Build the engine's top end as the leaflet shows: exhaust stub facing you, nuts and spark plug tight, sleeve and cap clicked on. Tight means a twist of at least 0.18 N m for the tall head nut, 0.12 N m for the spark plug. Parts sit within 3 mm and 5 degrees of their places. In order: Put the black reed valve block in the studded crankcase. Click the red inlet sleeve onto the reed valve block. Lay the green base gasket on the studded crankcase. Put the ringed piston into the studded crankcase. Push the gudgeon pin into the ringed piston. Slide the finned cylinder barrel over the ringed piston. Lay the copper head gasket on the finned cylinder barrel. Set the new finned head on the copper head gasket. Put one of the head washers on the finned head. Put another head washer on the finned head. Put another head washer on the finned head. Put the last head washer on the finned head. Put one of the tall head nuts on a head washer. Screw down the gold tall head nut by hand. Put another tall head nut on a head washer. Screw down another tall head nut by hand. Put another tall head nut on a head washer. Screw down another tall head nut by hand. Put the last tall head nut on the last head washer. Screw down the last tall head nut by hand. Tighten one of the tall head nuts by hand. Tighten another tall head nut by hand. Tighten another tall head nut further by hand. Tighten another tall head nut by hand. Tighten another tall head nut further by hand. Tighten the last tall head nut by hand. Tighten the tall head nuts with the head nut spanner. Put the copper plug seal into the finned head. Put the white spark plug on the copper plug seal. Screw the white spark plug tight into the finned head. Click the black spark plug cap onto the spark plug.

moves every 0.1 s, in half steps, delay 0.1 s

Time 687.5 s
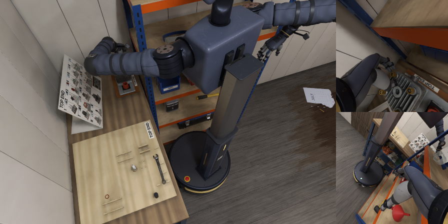C556 R646723494500600500412500452096t515488623i521606624m504606625r487607622l472604602e668623451 L421737517499600500491500400029t515475625i524431625m506431625r490459564l478460558e419659420

L500500500502444498500r500500501e505536485
L498500500500440500500r500501501l500501501e511552485
L498500500500426502500e518558498
L498500502500414502500r500501501
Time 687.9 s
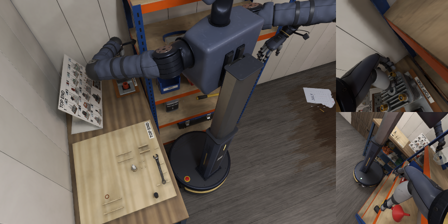C556 R646723494500600500412500452096t515488623i521606624m504606625r487607622l472604602e668623451 L421737517500600499534499406029t515475625i524431625m506431625r490459565l479461559e420664417

L498498502502438502500
hold
hold
hold
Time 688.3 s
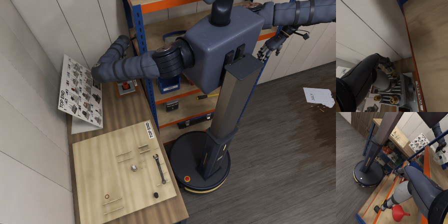C556 R646723494500600500412500452096t515488623i521606624m504606625r487607622l472604602e668623451 L421737518499600501565501424029t515475625i524431625m506431625r490460566l478461559e423671420

hold
hold
L498500500t500494500i500505500m500504501
L498500498498498498500
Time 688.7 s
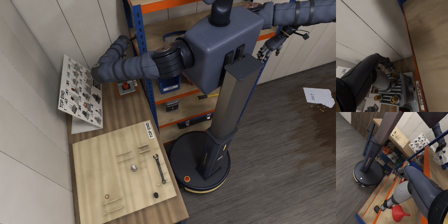C556 R646723494500600500412500452096t515488623i521606624m504606625r487607622l472604602e668623451 L420737517499600500565501424029t515475625i524431625m506431625r490460566l478461559e423671420

L498500498t500495500i500505500m500505500
Lt500495500i500505500m500506500
Lt500495500i500505500m500506500
L500500500500508500500t500495500i500505500m500505500
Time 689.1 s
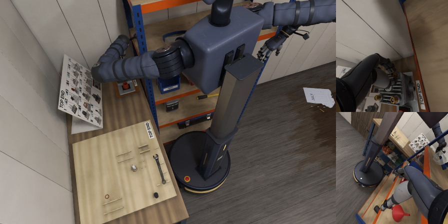C556 R646723494500600500412500452096t515488623i521606624m504606625r487607622l472604602e668623451 L420737517500600499565500424015t515468625i524438625m506438626r490460566l478461559e423671420

L500500500500542500500t500500499i500505500m500506500
L500500500500574500500i500505500m500506500e482466477
L498500500500578500500i500505500m500500499
L498500500500570498500i499503500m500501499
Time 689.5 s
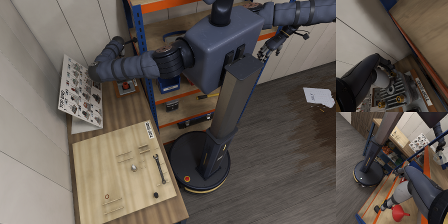C556 R646723494500600500412500452096t515488623i521606624m504606625r487607622l472604602e668623451 L420737517499600499534499406009t515468624i524444626m506444626r490460566l478461559e421668418

L500500500500564498500t501493498i499503498m500504498r500500499
L500500498500560500500t501487497i498506497m500507498r500500497l501500498
L498498498502560500500t502483495i498509496m500508497
L498498500502562500500r500500497l501499497
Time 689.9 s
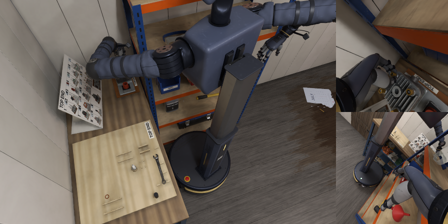C556 R646723494500600500412500452096t515488623i521606624m504606625r487607622l472604602e668623451 L420737517499600499487499401005t516465624i524444625m506447625r490460564l479461558e420664418

L500498502500568500500t500485495i498510496m499507496r500500497e520530532
L500498502500578498500r500500497l500500498
L502500502500586498500t499486495i497509497m499506497r500500497l500500498
L502498502500586500500t498486495r500500497l500500498
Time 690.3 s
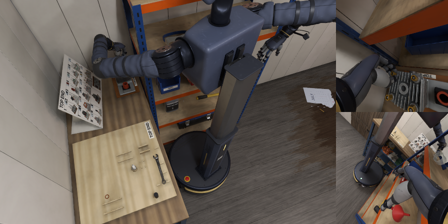C556 R646723493500600500412500452096t515488623i521606624m504606625r487607622l472604602e668623451 L420737517499600500438499421002t517464624i525445625m506448624r490460561l479460555e424669426

L502500502500582500500
L502498502500560498500i498510496r500499498l500499498
L502498502498530500500
hold
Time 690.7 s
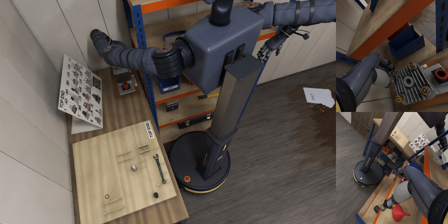C556 R646723494500600500412500452096t515488623i521606624m504606625r487607622l472604602e668623451 L420737517500600501408500461002t517464624i524445625m505448624r490460558l479459553e433669445

Lt498486495r499499499l500499499
Lt497488496i498507497m500504498
Lt497491497i498506498m501503499r500499499l500499499
Lr500499499
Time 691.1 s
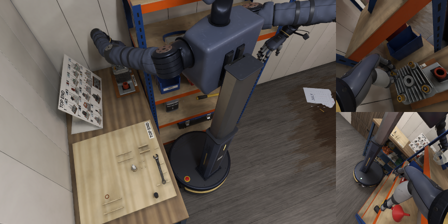C556 R646723494500600500412500452096t515488623i521606624m504606625r487607622l472604602e668623451 L420737517499600500407499463003t516464624i525445625m505448624r490459557l478458551e434668447

L502498502r500498499
Lt497489496
Lt497488496
Lt498487495m499504497
L502498502i498507497
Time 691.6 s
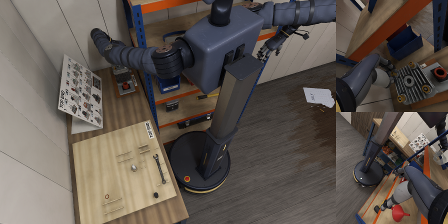C556 R646723494500600500412500452096t515488623i521606624m504606625r487607622l472604602e668623451 L420737517499600500407499463003t516465624i524445625m506448625r490457556l478458551e434668447

Lt498490497i498505498m500504498
L502496502500498500500t500497499i499502499m500501500
L502496502500496500500t500501500i500499500m501499500
Lt500502500i500498500m500498500
L502498500500494500500t500503500i500497500m500496500
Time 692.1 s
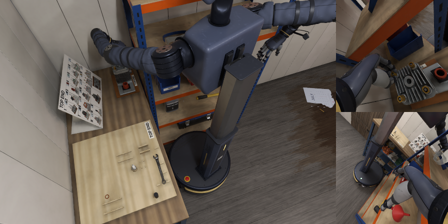C556 R646723494500600500412500452096t515488623i521606624m504606625r487607622l472604602e668623451 L421737518499600500408499461006t516467624i524444625m506447625r490457556l478458551e433668446

L500500500500466500500t500503500i500496500m500495500
L498502498502436500500t500510500i500488500m500486501r500502504l501502503
L497502497502420500500t500511500r500501503l500501503
L499500496502416500500t500505500r500502506l500502505e461496410
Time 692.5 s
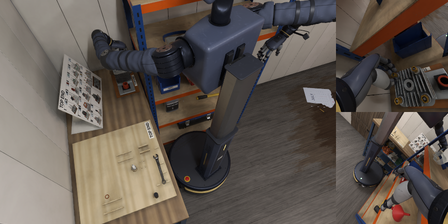C556 R646723494500600500412500452096t515488623i521606624m504606625r487607622l472604602e668623451 L421737518499600499416499446014t515471624i524440625m506442625r490457556l478458551e429670436

L500498498502416500500t500498500m500497500r500500504l500501503
L502500500502422500500r500500504
L502500502502430500500i499500500r500500502l501500502
L502500500502432500500r500500502e495506470
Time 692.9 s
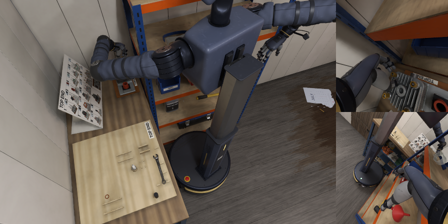C556 R646723493500600500412500452096t515488623i521606624m504606625r487607622l472604602e668623451 L421737517499600499469499405030t515476624i524431625m506431625r490459563l478460556e422668420

L502500500502430500500r500500502l500500502e508538473
L502502500502430500500l500500502e521560485
L498500500502424502500r500501501e536576494
L498500500500410502500r500501501e544576512
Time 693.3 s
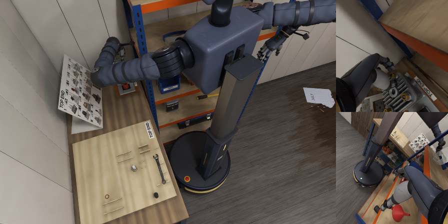C556 R646723494500600500412500452096t515488623i521606624m504606625r487607622l472604602e668623451 L421737518500600500519500402029t515475624i523431625m506431625r490459565l478460559e423675415

L498502500500418500500
L498500500500456500500
Ll500501500
hold
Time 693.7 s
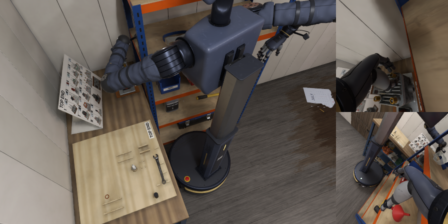C556 R646723494500600500412500452096t515488623i521606624m504606625r487607622l472604602e668623451 L421736518499600501565501424029t515475624i523431625m506431625r490460566l478460559e430685417

hold
hold
hold
L502502500
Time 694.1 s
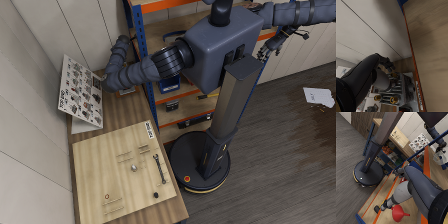C556 R646723493500600500412500452096t515488623i521606624m504606625r487607622l472604602e668623451 L421736517499600501565501424029t515475624i523431625m506431625r490460566l478461559e430685418

hold
hold
hold
L495500497t500495500i500505500m500505500
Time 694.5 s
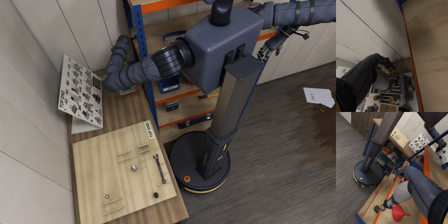C556 R646723494500600500412500452096t515488623i521606624m504606625r487607622l472604602e668623451 L421737518499600500565501424029t515475624i523431625m506431625r490460566l478461559e430686418

L491500498
Lt500495500i500505500m500505500
L498500500500500498500t500496500i500505500m500505500
Lt499496500i500505500m500505500
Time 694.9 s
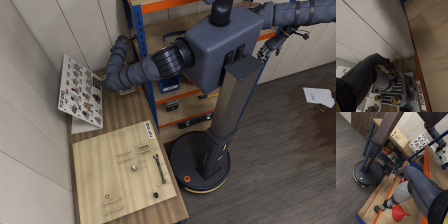C556 R646723494500600500412500452096t515488623i521606624m504606625r487607622l472604602e668623451 L420737517499600500565501424019t516470624i523436625m506436626r490460566l478461559e430685417

L500500500500506500500t499496500i500505500m500506500
L500500500500540500500t500501500i500505500m500506500
L500500500500576500500i500505500m500506500
L498500500500584500500i500506500m500506500e472456486
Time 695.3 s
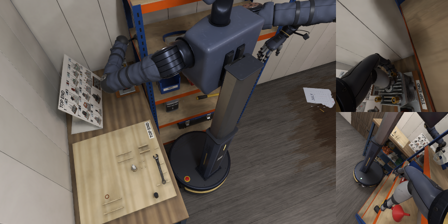C556 R646723494500600500412500452096t515488623i521606624m504606625r487607622l472604602e668623451 L420737517500600500561500420011t515468625i523441626m506442626r490460566l478461559e429684416

L498500500500580500500t500496499i500502499m500502499
L500500498500576500500t501489497i499504497m500503497r500500498l501499499
L502500498500576500500t501483495i498507496m499505496r500500497l501499497
L502498500502576498500t501484495i498510496m499505497r500500497
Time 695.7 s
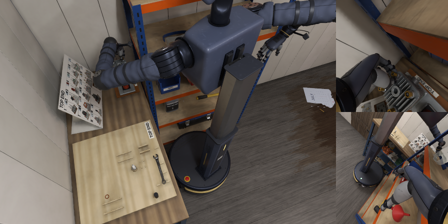C556 R646723494500600500412500452096t515488623i521606624m504606625r487607622l472604602e668623451 L420737517499600499498499400006t515466624i524442626m506448625r490460566l479461559e425677415

L500498500502580498500i498511496r500500497l501500497
L500498500500586500500i498512496r500500497
L500498502500588500500m500505498r500500497l500500498
L501498504500582500500r500500497l500500498
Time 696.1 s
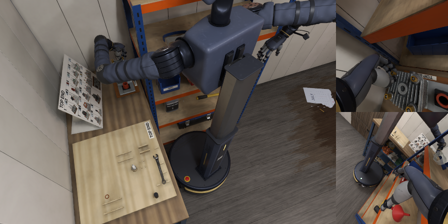C556 R646723494500600500412500452096t515488623i521606624m504606625r487607622l472604602e668623451 L420737517500600500449500414002t516463623i525443625m505449624r490460562l479460556e427676426

L502498502500578500500
L502498500500556500500r500499497l500499498
L502498500498526500500
hold
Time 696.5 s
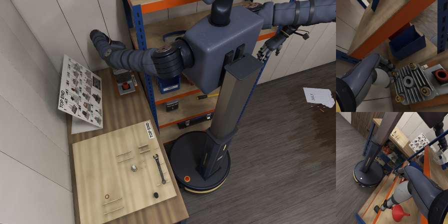C556 R646723494500600500412500452096t515488623i521606624m504606625r487607622l472604602e668623451 L420737517501600501410501457002t516464624i525444625m505450624r490460559l479460554e435672446

Lt500486495r499499499l500499499
L502498500500500502500
Lt500493498i498505499m500502499
L502498500500496500500t500501500i500499500m500499500r501501500l500501501
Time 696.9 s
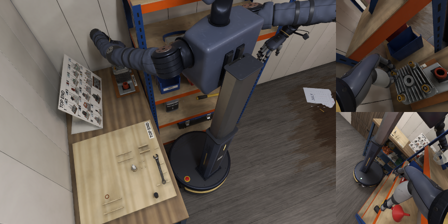C556 R645723494500600500412500452096t515488623i521606624m504606625r487607622l472604602e668623451 L420737517501600501407501463002t516464624i525444625m505450624r490459557l478459552e436671447

Lt500502500i500499500m500498500
Lt500502500i500497500m500497500
L500500498498480502500t500503500i500496500m500496500
L498502498498448502500t500508500i500491500m500486501r500501502l501500502
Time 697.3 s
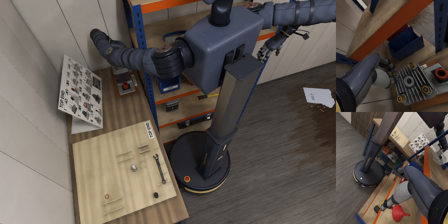C556 R646723494500600500412500452096t515488623i521606624m504606625r487607622l472604602e668623451 L420737518501600501408501461007t516467624i525442626m505448624r491460557l478460552e435671447

L497500497500428500500t499510500i500490500m500485501r499499505l500500502e457522401
L499498496502418500500t499505500i499493500m501489501r499499505l501502503
L500500498502412500500r500501503l501502503
L502500500502414498500r500501503l501501503
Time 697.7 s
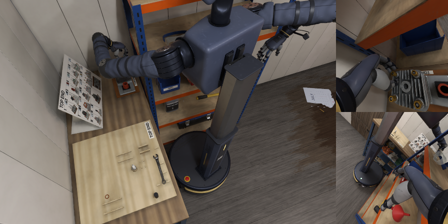C556 R646723494500600500412500452096t515488623i521606624m504606625r487607622l472604602e668623451 L420737517499600499436499423029t515476624i524432626m506433625r490459561l478460555e427676428

L502500502502418498500r500500502
L503500503500422500500r500500502l500500502e499516461
L502500502500420500500r500500502e521548475
L500500500500416500500e540572487
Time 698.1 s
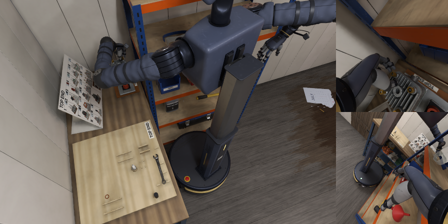C556 R646723494500600500412500452096t515488623i521606624m504606625r487607622l472604602e668624451 L420737517500600499486499401029t515475624i524431626m506432625r490460564l479461558e425677416

L498500500500410500500l500499501e545568506
L498500500498406500500
L500500500500432500500
hold
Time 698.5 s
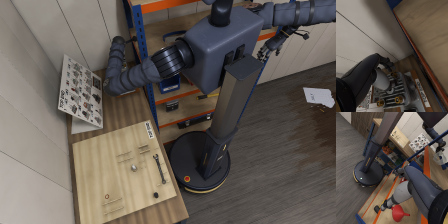C556 R646723493500600500412500452096t515488623i521606624m504606625r487607622l472604602e668623451 L420737517501600500555499417029t515475624i524431626m506432625r490460566l479461559e433691416

L500502500498494500500
hold
hold
L498502498t500498500i500503500m500502500
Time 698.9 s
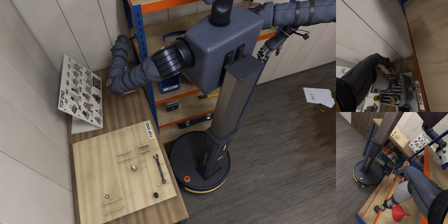C556 R646723494500600500412500452096t515488623i521606624m504606625r487607622l472604602e668623451 L420737518501600500565499424029t515475624i524431626m506432625r490460566l479461560e435692418

L498502498498500502500t500496500i500506500m500505500
Lt500496500i500506500
L500500498t500496500i500506500m500505500
Lt500496500i500506500m500505500
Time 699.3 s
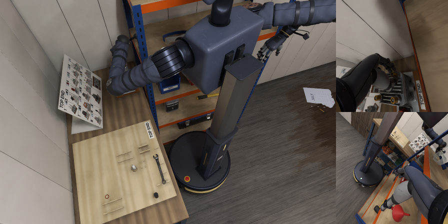C556 R646723494500600500412500452096t515488623i521606624m504606625r487607622l472604602e668623451 L420737517500600499565499424021t515472624i524436626m506436625r490460566l479461560e435692418

L500500498500508500500i500506500m500505500
L500500500500542500500t500496500i500506499m500505500
L500500502500578500500t500496500i500507499m500505500
L498500500500590500500t500501500i500501500m500505500
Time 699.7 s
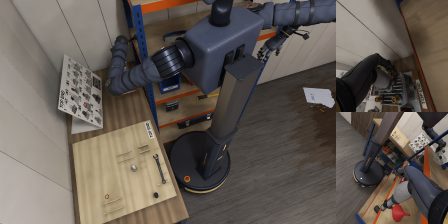C556 R646723494500600500412500452096t515488623i521606624m504606625r487607622l472604602e668623451 L420737517500600499554499416010t515468624i524443626m506442625r490460566l479461560e433691416

L498498500502586500500m500505500e471458498
L500500498502582498500t500498499i499503499m500500499
L500500498500582498500t500491498i498506498m500502498r500500499l500500499
L502500500500582500500t501485496i498510497m499505497r500500497l500500497
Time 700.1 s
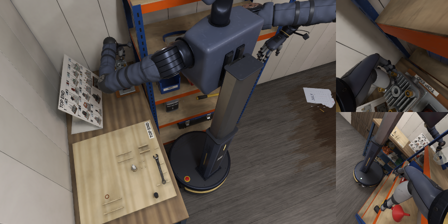C556 R646723494500600500412500452096t515488623i521606624m504606625r487607622l472604602e668624451 L420737517499600499494499400009t515468624i525443626m506446625r490460566l479461560e428683415

L500498500500588500500t501483495i497512496m499507497
L500498502500594498500r500500497l501499497
L502498502502588498500i497513495r500500497
L502498502500580500500t501485495r500500497l501499498
